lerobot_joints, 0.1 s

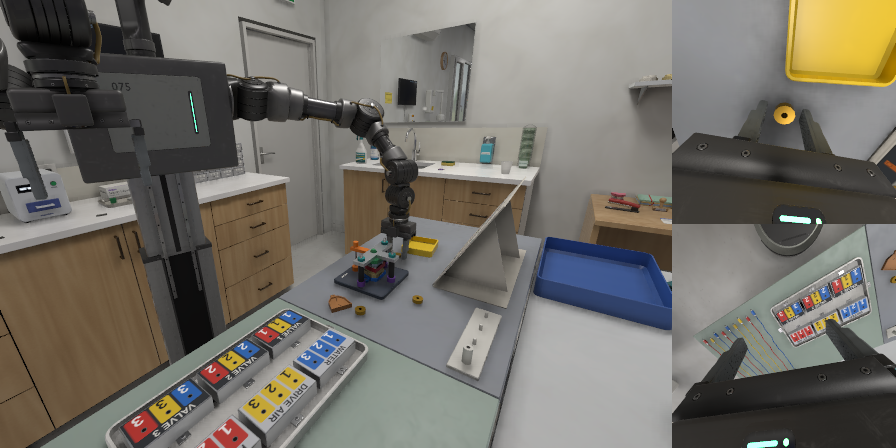R joints 139 12 -134 117 -43 31 -172, 460 -140 387, 0 0 -100, 0 100 0, 110. L joints 66 74 -111 83 -45 -1 24, 350 616 9, 0 0 -100, 97 25 0, 46. Torso joints 883. Camera 1003 -117 465, -76 55 -33, 60 80 -3
{"right_j1.pos": 139.3, "right_j2.pos": 12.3, "right_j3.pos": -133.8, "right_j4.pos": 116.7, "right_j5.pos": -42.6, "right_j6.pos": 30.8, "right_j7.pos": -171.6, "right_grip.pos": 100, "left_j1.pos": 66.0, "left_j2.pos": 74.4, "left_j3.pos": -111.3, "left_j4.pos": 82.7, "left_j5.pos": -45.2, "left_j6.pos": -1.0, "left_j7.pos": 23.7, "left_grip.pos": 42, "t1.pos": 883.3}

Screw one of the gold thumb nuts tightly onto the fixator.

{"right_j1.pos": 139.3, "right_j2.pos": 12.2, "right_j3.pos": -133.8, "right_j4.pos": 116.6, "right_j5.pos": -42.6, "right_j6.pos": 30.8, "right_j7.pos": -171.6, "right_grip.pos": 100, "left_j1.pos": 65.8, "left_j2.pos": 74.2, "left_j3.pos": -111.3, "left_j4.pos": 82.4, "left_j5.pos": -45.0, "left_j6.pos": -0.8, "left_j7.pos": 23.6, "left_grip.pos": 8, "t1.pos": 883.3}
